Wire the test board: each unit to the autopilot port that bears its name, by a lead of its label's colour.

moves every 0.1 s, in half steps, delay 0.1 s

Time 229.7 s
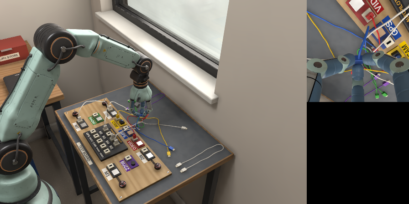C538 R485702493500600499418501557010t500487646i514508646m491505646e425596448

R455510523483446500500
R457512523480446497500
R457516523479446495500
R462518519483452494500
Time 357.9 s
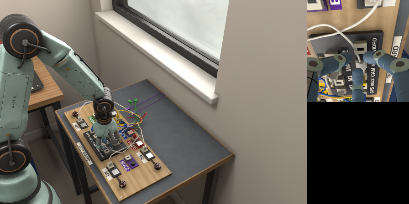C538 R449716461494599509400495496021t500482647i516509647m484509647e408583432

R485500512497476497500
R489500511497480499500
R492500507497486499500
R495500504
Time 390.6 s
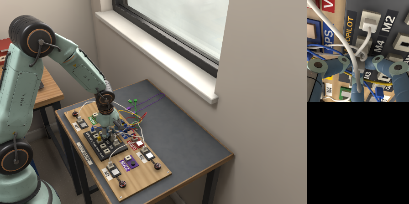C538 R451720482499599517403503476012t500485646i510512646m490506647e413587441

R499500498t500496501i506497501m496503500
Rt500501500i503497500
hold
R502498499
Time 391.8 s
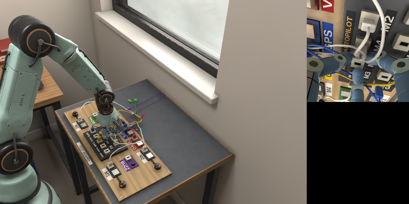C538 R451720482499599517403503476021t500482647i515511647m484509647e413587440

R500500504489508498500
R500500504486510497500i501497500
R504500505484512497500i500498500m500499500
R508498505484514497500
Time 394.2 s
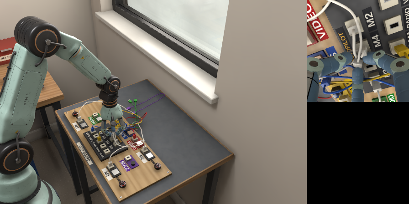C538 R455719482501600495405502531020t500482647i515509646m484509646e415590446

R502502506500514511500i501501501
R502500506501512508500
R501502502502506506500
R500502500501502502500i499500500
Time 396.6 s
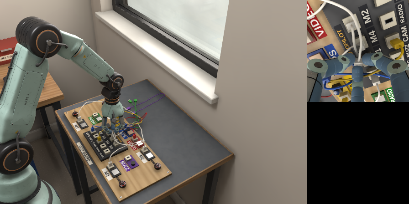C538 R454717482497600492404500528012t500487647i512509648m488506647e414590446

R490504495494468489500
R490504495494468489500
R490502497495470491500
R493502498497474493500
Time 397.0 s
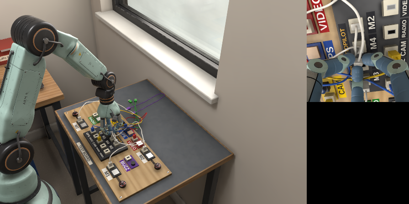C538 R453717481506599488400507506012t500487647i512509647m488506647e412589446

R496502500498482494500
R496506500499490496500
R497510499
R500508500
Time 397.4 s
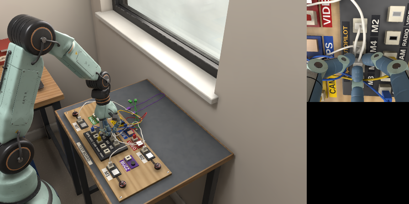C538 R452718481512598487401511492012t500487647i512509647m488506647e410589446

hold
R500504500t500509496i488492494m510495495
Rt500510495i487491492m511494494
Ri487491493
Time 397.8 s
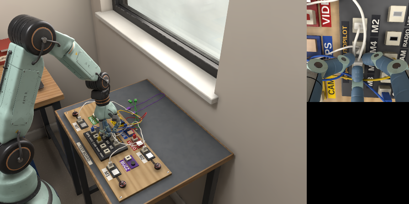C538 R451719481513598487401512491012t500487647i512509648m488506646e411589446

R499502503t500509496i488492494m509495495
R496502506t500508496i489492494m509496495
R495502508t500507497i490492495m508496496
R495504510i490493495
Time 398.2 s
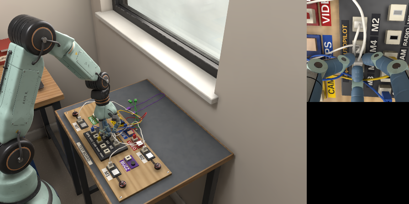C538 R451719482513598487401512491011t500487647i512509648m489506646e410589447

Rm507497497
Rt500506497i491494495m505498497
Rt500507497i491493495
hold
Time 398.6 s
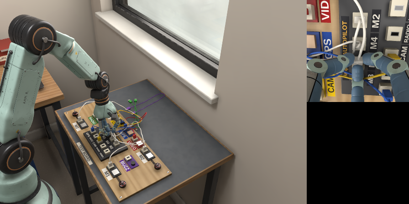C538 R450719483512598487401511491011t500486647i512509648m490505646e410589447

R499500503
R499498503504500505500
R498496505509498512500
R498496505511498513500
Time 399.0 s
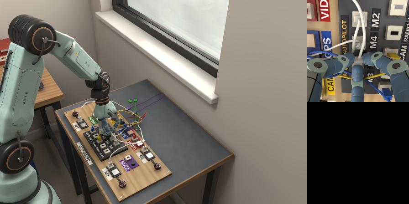C538 R450718483509599490401508491009t500486647i512508648m492504644e411589446

R500496506513500512500
R500496506511500513500
R498496507511498513500
R498498505512498515500
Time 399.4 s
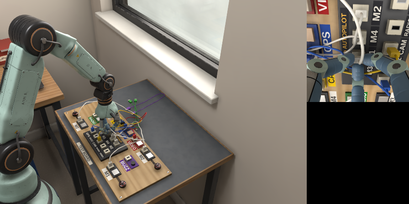C538 R450717484500600497400500491007t500487647i511509647m494503643e412588445

R500498504511498513500
hold
hold
R498500501501500502500
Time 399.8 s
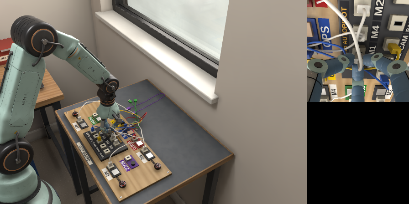C538 R449717485494600504401494489007t500487647i511510647m494503643e413588444

hold
hold
R500504500
R500506500
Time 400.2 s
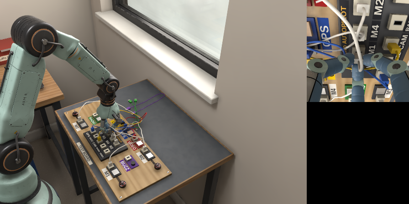C538 R449717485493600504401493489007t500487647i511510647m494503643e413589444

R499504503
hold
R497502503501500497500
R497502503503500497500
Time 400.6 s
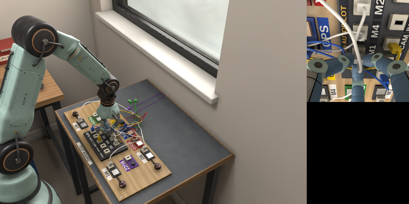C538 R449717486493600504401493489007t500487647i511510647m494503643e413589444

R496502501
hold
hold
R498502501501494497500t500508497i491491495m502499500
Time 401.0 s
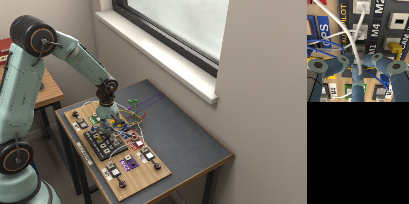C538 R449717486494600505401495489007t500487647i511510647m494503643e413588444

R498504501502490495500t500512494i486488491m507496496
R498506501501488497500t500515492i482486488m511494493
R498508501501488502500
R503510503493490511500m510494493
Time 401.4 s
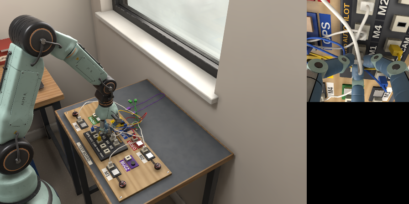C538 R449718486496600506402497482005t500488646i509510647m496503643e412588443

R506510504488494519500
R503512503491496516500
R500512500498496505500
R494510496507496491500
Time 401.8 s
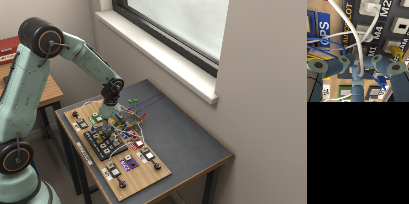C538 R450718486486599499403486478004t500488646i508511646m496502642e416591447

R490510495514498480500
R490512495515498473500
R492514496516496475500
R495512498511498485500
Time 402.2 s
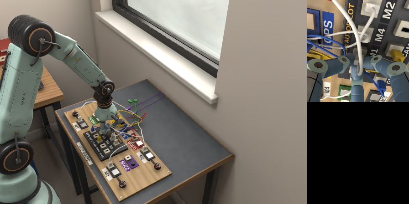C538 R449719486502600509403504475004t500488646i507511646m496501642e412588443

R497512499503500497500
R501514502493500511500
R503514503486500520500
R503514503486500520500
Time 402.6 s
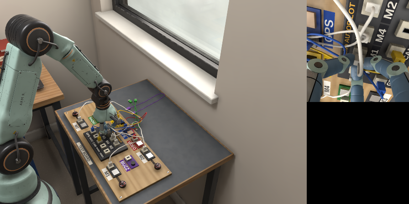C538 R449719486499600507403501475003t500488646i506511645m496501641e412588444

R503514501492500514500
R497514499503500497500
R494514496511500483500
R495512498507500489500
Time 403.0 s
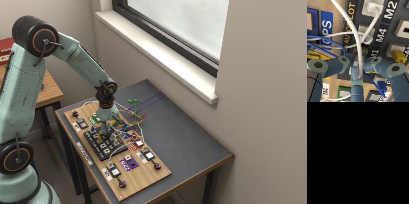C538 R449720486498600507403500475002t500488646i503512644m497500641e413589445

R497508499499500503500m508498496
R499506498
hold
hold
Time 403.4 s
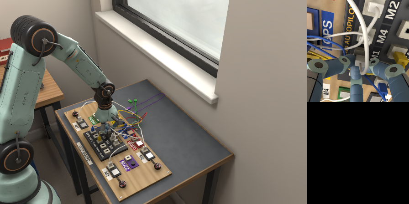C538 R449721486499600508403501475000t500489646i500510643m497499641e413589444

R497504499t500511495i492491494m506499497
R496502501t500504498i500496499m499504501
R496498501t500496500i509501502m490508504
R497494499t500493501i513503503m487510505
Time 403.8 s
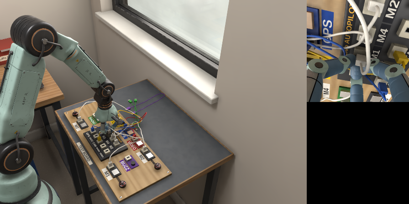C538 R449721486499600508403501475001t500489646i501511644m497500641e413589444

R499488498t500493501m487510505
R501484497i509500502m489508504
R503482497496504500500t500499500i506496501m491506503
R504482494493508498500
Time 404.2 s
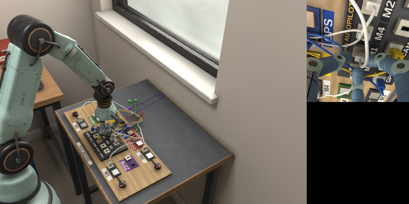C538 R449718486499600507403501475021t500481647i514512646m484509646e411588443

R505484496491510499500i501498500m497503502
R505486496491510499500i500499500m500501501
R505492496494508500500m503498499
R505496496496506500500m504497498
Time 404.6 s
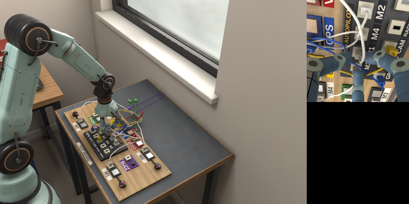C538 R450714484500600501402500482024t500482646i516509647m480512648e410587442

R503498497
hold
Rm501499500
hold
Rt500505500i496498500m504498500
R502496495m504498500
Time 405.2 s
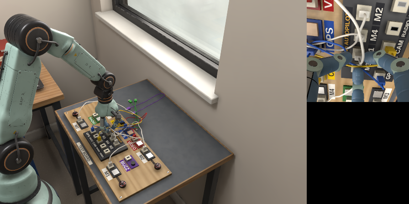C538 R450714484500600500401500484021t500482646i516509647m484509646e410587442

R504492492t500505500i495497500m504497500
R504494494t500504500i496498500m504497500
R502496499t500502499i496498498m503498498
Rt500506497i492496496m508496496
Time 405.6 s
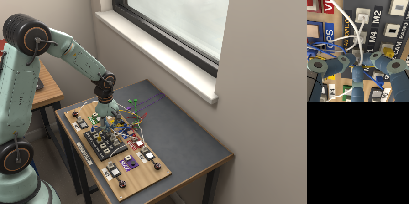C538 R451713483500600500401500484010t500488646i511506647m488507647e410586441

R500500500t500501499i498499499m502499499
R500504500t500503499i495497498m505498498
R500506500t500503499i494496497m506497497
R499508503i494497497
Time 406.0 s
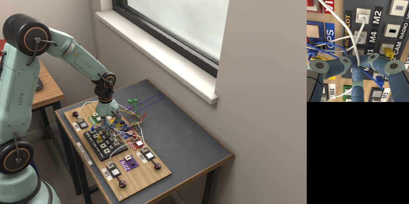C538 R451713483500600500401500484002t500491645i508504645m492504645e410586441

R499510503t500503499
hold
hold
hold
